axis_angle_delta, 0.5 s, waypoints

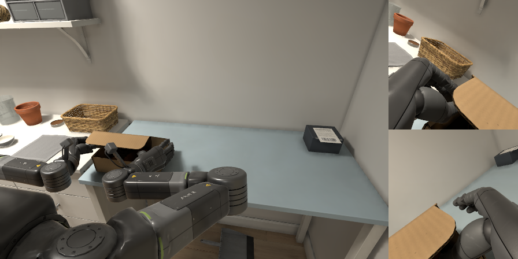R 537 -120 118, 88 33 -33, 42 -87 25, 96, tips 15 -10 124, 21 103 125, 4 104 126, -12 105 122, -28 103 103. L 541 121 118, 88 -34 -32, -43 -87 -25, 0, tips 16 -37 125, 22 -54 126, 4 -51 123, -13 -51 120, -28 -50 109. Base. Camera -64 -411 567, 84 19 -50, 20 -98 -4

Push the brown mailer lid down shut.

right position: -1.2 -4.3 3.0; rotation: 0.02 0.69 0.73 12.2; thumb: 0.0 0.0 0.0; index: 0.0 0.2 -0.1; middle: 0.0 0.0 0.0; ring: 0.0 0.1 0.0; little: 0.0 -0.1 0.0
left position: -0.1 -0.1 -0.3; rotation: 0.65 0.59 -0.48 0.7; gripper: 0.0; thumb: -0.3 -1.4 -0.5; index: -0.2 1.5 -0.6; middle: 0.0 0.0 0.1; ring: 0.0 0.0 0.0; little: 0.0 0.0 0.0
base: 0.0 -0.1 0.0
